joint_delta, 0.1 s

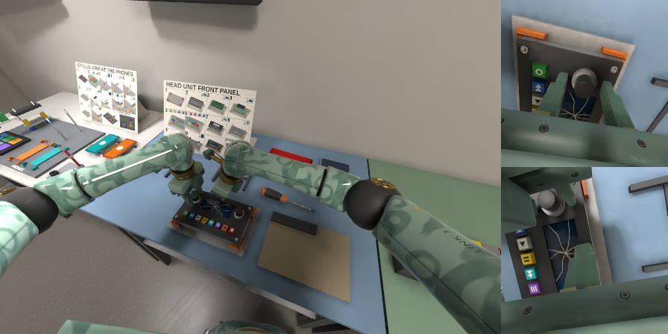R joints 71 -3 -83 70 88 -77 17, 481 147 73, 10 39 -91, 97 -25 -1, 0. L joints 60 43 -67 99 101 -111 -18, 469 230 61, 0 -1 -100, 97 -25 0, 44. Torso joints 351. Base. Camera 141 8 568, 69 7 -72, 10 -100 0

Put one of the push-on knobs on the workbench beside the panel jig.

R476495498475471536471501 L497502501505493503501460 B500500500
